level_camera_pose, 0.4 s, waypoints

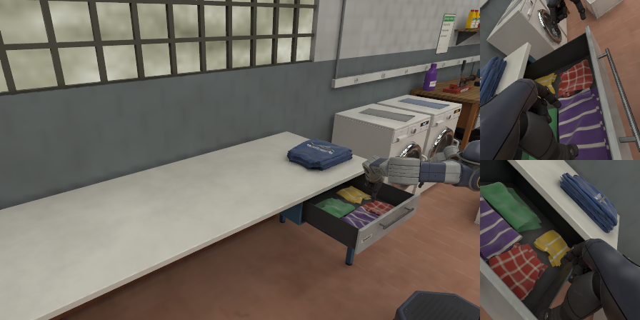R 906 791 1541, -16 99 7, -82 -17 55, 53, tips 15 1 125, 15 93 126, 6 44 75, -10 40 66, -21 39 60. L 639 765 1349, 3 100 5, -53 6 -85, 40, tips 15 -8 125, 16 -84 126, 6 -43 74, -10 -41 65, -22 -40 59. Base. Camera 1611, 0 40 92, 100 0 0
R726698635484599507418483555053t500500500i500500500m500500500r500500500l500500500 L660691587503600505447506415040t500500500i500500500m500500500r500500500l500500500 B500500500

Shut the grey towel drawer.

R718696624478596518427471562044t500504500i500492500 L654689582503600506449506414040m500500499l501500500
